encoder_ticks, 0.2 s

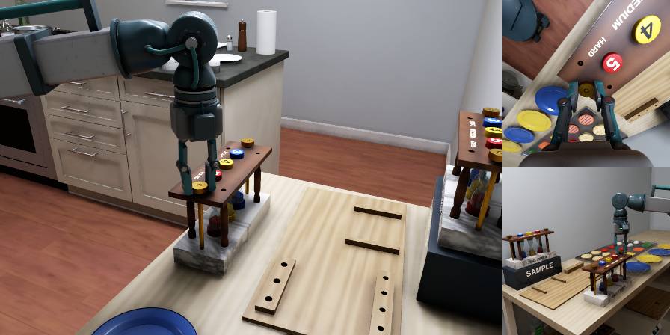R joints -28 98 90 90 0 -99 -108, 607 299 169, 0 -1 -100, 69 73 -1, 26. Torso joints 692. Base. Camera 936 -220 488, -37 82 -43, 91 42 1
1725,3169,90,90,2044,923,816,26,692,0,0,2048

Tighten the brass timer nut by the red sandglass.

1725,3168,90,90,2043,922,817,16,692,0,0,2048
